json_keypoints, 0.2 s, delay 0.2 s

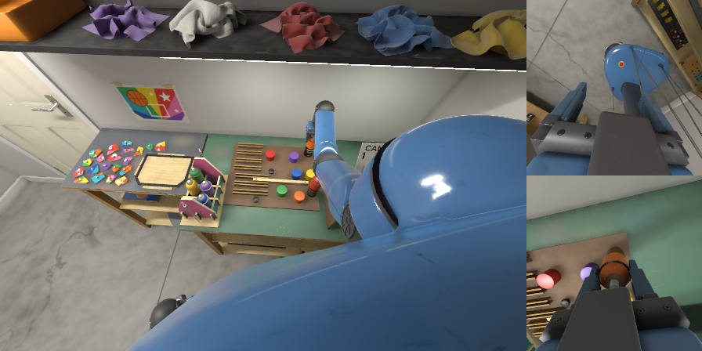R 581 -586 993, 15 -9 -99, -53 -85 0, 51. L 172 220 885, 0 0 -100, 5 -100 0, 94. Base. Head -28 58. Camera 92 -33 1741, 47 -25 -85, -47 -88 0
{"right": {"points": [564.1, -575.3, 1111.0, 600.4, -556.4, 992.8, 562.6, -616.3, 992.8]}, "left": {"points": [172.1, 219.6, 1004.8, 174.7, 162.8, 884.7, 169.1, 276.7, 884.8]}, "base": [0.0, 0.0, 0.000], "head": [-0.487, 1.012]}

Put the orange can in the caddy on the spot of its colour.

{"right": {"points": [532.1, -528.8, 1161.2, 568.8, -516.2, 1043.7, 536.3, -567.8, 1043.8]}, "left": {"points": [171.7, 219.8, 1004.9, 174.3, 163.0, 884.8, 168.7, 276.8, 884.9]}, "base": [0.1, 0.0, 0.000], "head": [-0.489, 1.011]}
